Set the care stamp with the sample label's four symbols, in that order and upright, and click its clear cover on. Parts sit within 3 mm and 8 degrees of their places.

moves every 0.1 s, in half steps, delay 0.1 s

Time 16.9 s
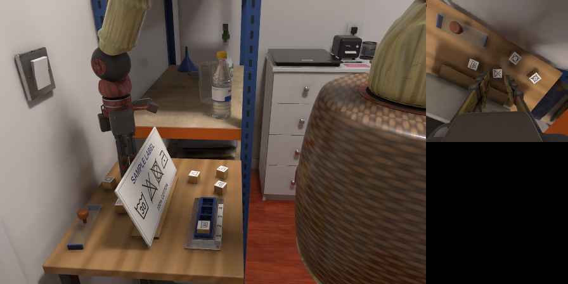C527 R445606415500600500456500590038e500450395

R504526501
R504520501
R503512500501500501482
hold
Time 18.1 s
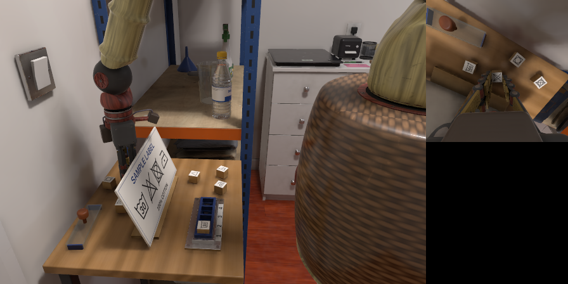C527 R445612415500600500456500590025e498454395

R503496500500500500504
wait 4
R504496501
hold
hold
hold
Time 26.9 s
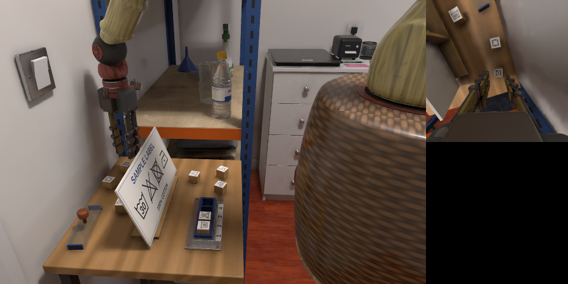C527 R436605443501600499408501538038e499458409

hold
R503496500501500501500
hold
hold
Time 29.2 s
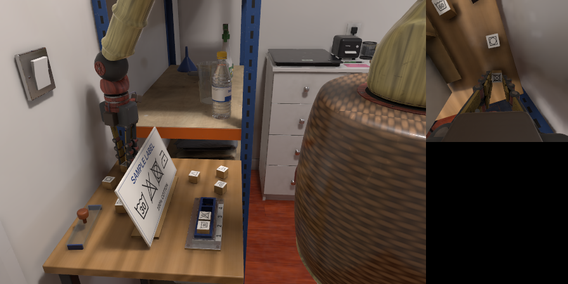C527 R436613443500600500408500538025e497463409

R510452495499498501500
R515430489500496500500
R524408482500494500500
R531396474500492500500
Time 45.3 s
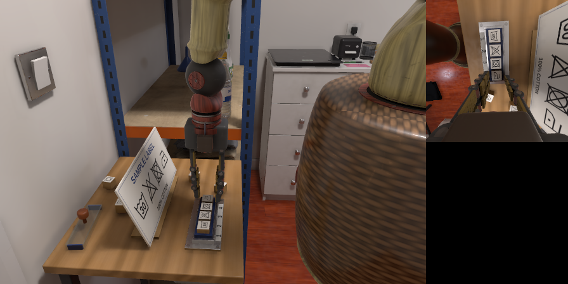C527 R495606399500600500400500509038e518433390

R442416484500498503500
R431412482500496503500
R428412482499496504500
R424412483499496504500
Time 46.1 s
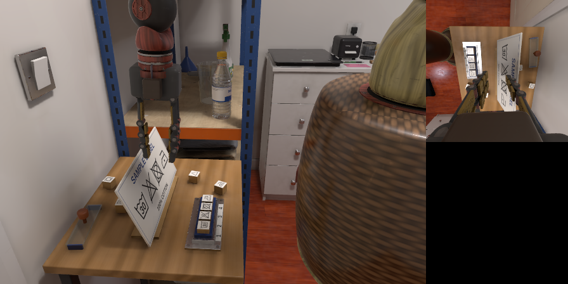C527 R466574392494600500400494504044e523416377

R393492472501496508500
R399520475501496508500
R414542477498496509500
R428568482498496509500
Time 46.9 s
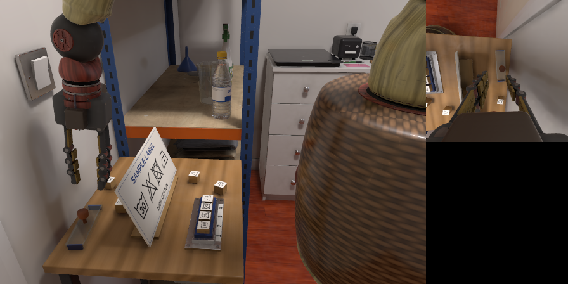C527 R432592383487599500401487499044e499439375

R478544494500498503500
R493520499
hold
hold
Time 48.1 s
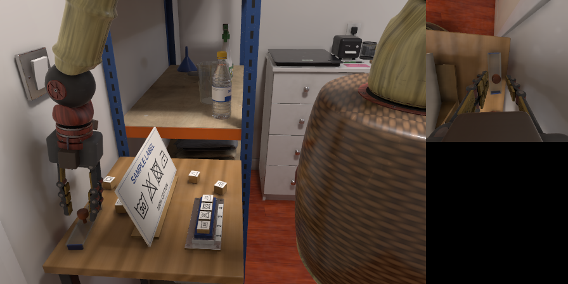C527 R427610382487599499401487498044e492453375

R501506501
hold
R504498501
hold
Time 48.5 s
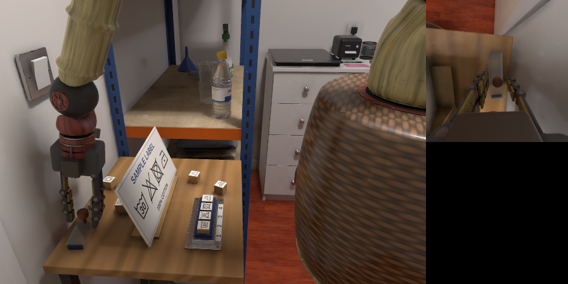C527 R427612382486599499401486498038e492454376

hold
hold
hold
hold
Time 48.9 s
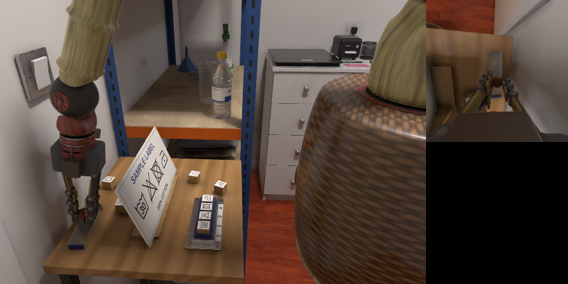C527 R427612382486599499401486498021e492454376

hold
hold
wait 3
R504486501
R507472501
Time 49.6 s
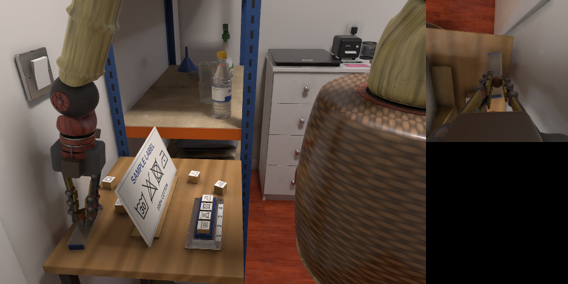C527 R427612382486599499401486498021e492454375

R516446500
R526424501500502500500
R541402502
R553390504501504499500
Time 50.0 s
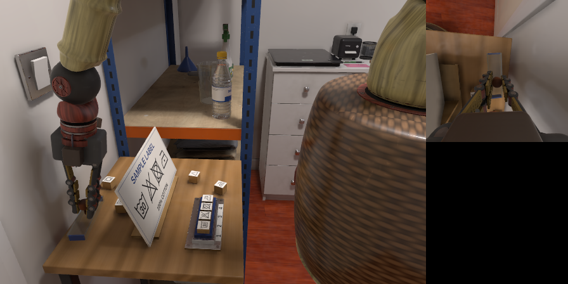C527 R430601382485599499401485498021e499441375

R558384504
R561386503500504497500
R568396504500504497500
R577408504500504497500
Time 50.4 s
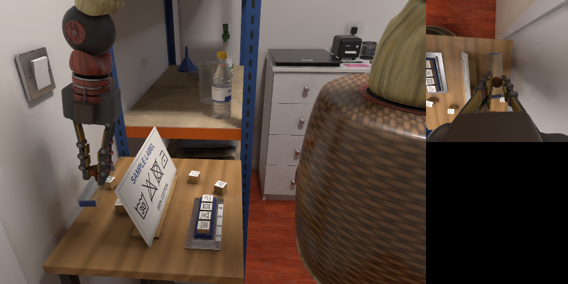C527 R442579383485599500401485501021e514422374

R594438506499504499500
R607470506499504499500
R614512507499504499500
R609542506501504499500
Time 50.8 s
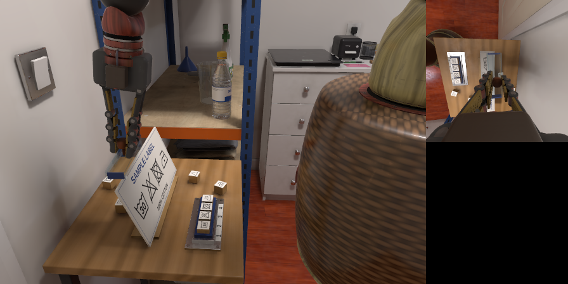C527 R461569384485599500401485504021e528412373

R602568505500504497500
R595580504501504499500
R592586504500504500500
R591584506500504500500
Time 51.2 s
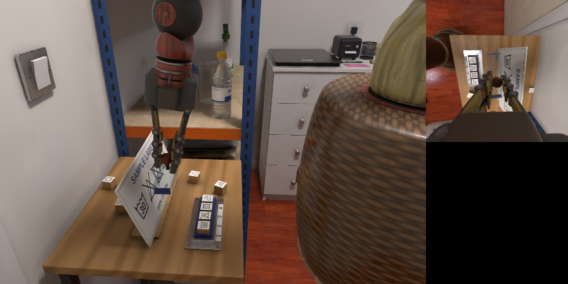C527 R480583384486599501401486506021e529419375

R581576505500504500500
R564564503
R541548502
R520530502
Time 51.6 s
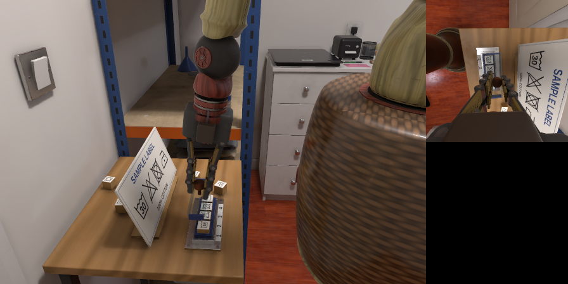C527 R495598385486599501401486508021e536432376

hold
R503502500
hold
hold
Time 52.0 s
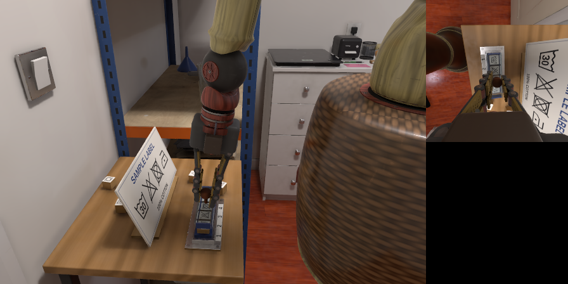C527 R495601385486599501401486508021e536433376

R504496501
R503498503
R500504503
R500508503500502500500
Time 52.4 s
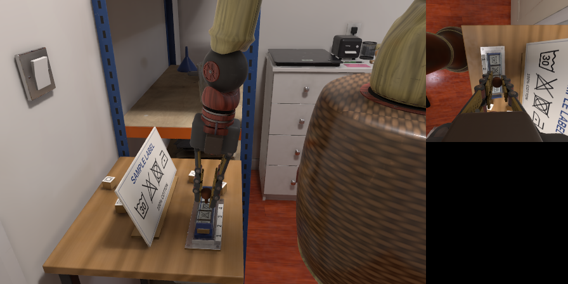C527 R496601385486599501401486508021e536434376

R501510501
R503510500
R504508501
R504508501
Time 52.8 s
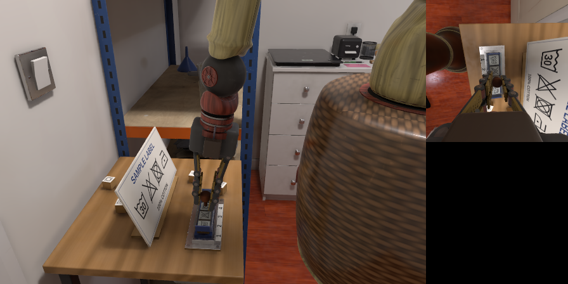C527 R495604385487599501401487509021e535436376

hold
hold
hold
R503502500
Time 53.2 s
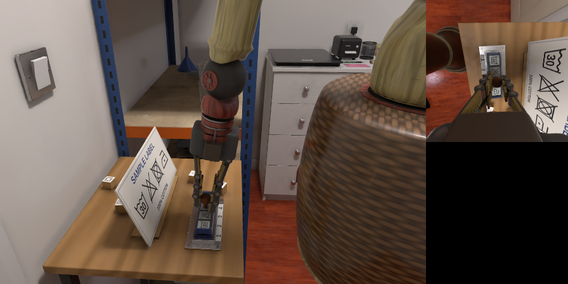C527 R495605385486599501401486509021e535437376

R503508500
R503512500
R504514501
R503520500
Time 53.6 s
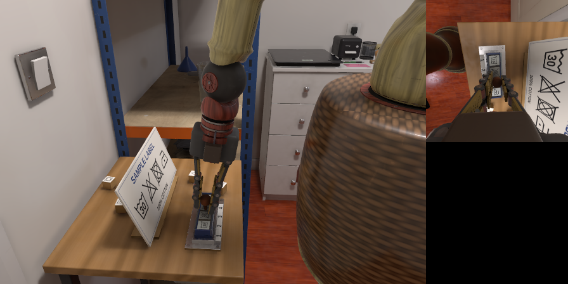C527 R495606385486599501401486509021e535438376

R503522500
R503524500
hold
hold
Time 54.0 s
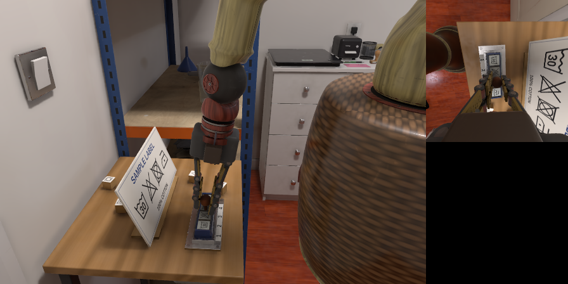C527 R495607386486599501401486509020e534439376

hold
R504508498
R504498498500500500523
R504496498
Re495498503
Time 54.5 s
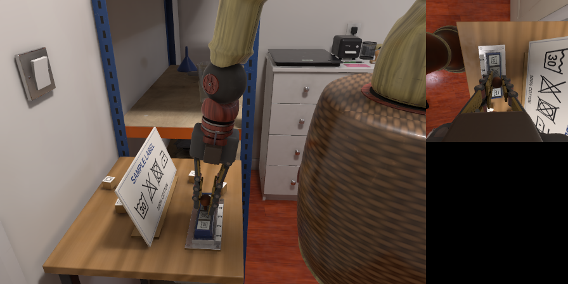C527 R495607385486599501401486509020e535438376

hold
hold
hold
hold
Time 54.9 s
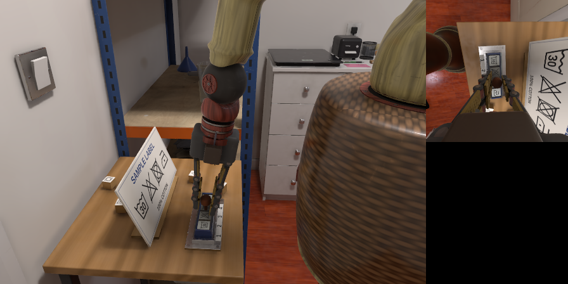C527 R495607385486599501401486509031e535438376

R504498501
R503496503
R501486501
R503474500
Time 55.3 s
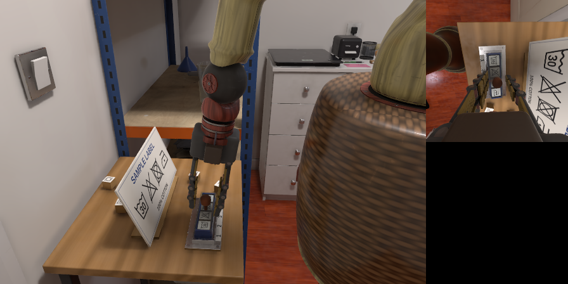C527 R495606385486599501401486509044e535437376

R504450501
R507432501
R513416501
R520414499
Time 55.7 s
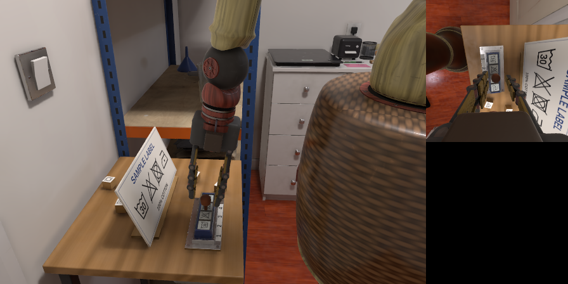C527 R496596385486599501401486509044e537426375

R520428499
R518450500
R510474501
hold
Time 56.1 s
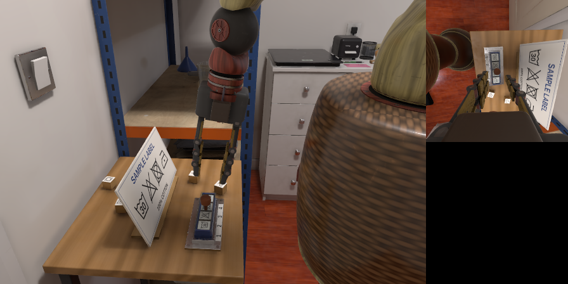C527 R499583385486599501401485509044e541415375

hold
hold
hold
hold
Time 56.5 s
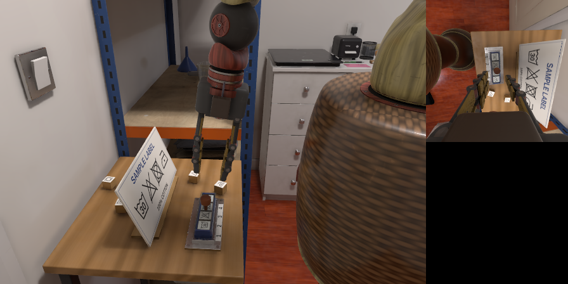C527 R499583385486599501401486509044e541415375

R504496501
hold
hold
hold
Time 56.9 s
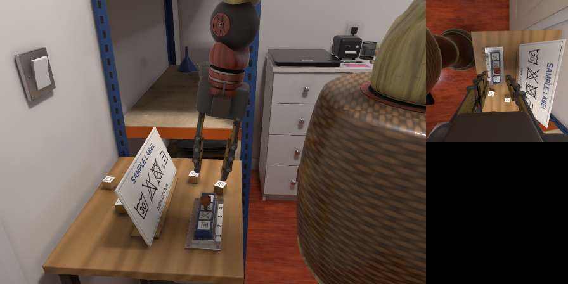C527 R499583385486599501401486509044e541415375

hold
hold
hold
hold
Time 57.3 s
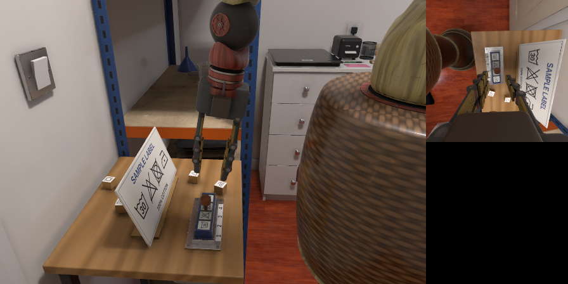C527 R499583385486599501401486509044e541415375

hold
hold
hold
hold
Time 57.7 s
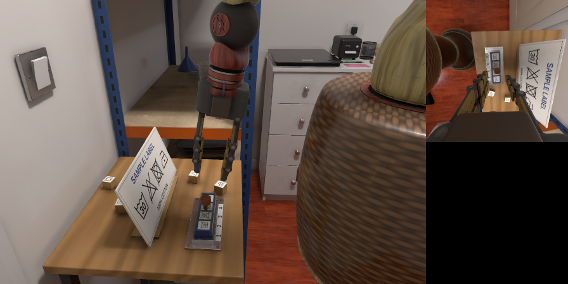C527 R499583385486599501401486509044e541415375

done
